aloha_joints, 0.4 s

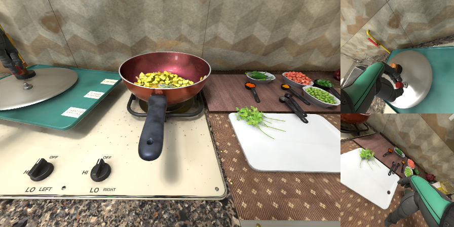R joints 15 57 53 125 73 -111 7, 390 -451 105, 0 0 -100, 100 0 0, 96, tips 15 -12 123, 21 106 124, 4 106 125, -13 107 122, -28 104 102. L joints 100 64 -51 93 55 -102 49, 591 422 152, -1 0 -100, -82 -57 1, 14, tips 15 -29 124, 24 -57 125, 6 -60 125, -10 -43 56, -22 -41 51. Torso joints 130. Base. Head 0 24. Camera 217 0 305, 76 0 -65, 0 -100 0
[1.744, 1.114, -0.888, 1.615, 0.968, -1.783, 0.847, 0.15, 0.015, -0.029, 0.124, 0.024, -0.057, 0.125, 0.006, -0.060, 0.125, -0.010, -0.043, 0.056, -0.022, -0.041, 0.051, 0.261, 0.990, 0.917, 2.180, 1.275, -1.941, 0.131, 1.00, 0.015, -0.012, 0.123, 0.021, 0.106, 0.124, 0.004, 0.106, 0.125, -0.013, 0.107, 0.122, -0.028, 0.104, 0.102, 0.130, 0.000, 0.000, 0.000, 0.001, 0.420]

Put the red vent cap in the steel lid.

[1.749, 1.108, -0.886, 1.572, 0.954, -1.762, 0.813, 0.01, 0.016, -0.037, 0.122, 0.023, -0.052, 0.124, 0.006, -0.056, 0.124, -0.010, -0.042, 0.056, -0.022, -0.041, 0.051, 0.261, 0.990, 0.917, 2.180, 1.275, -1.941, 0.130, 1.00, 0.015, -0.012, 0.123, 0.021, 0.106, 0.124, 0.004, 0.106, 0.125, -0.013, 0.107, 0.122, -0.028, 0.104, 0.102, 0.130, 0.000, 0.000, 0.000, 0.000, 0.420]
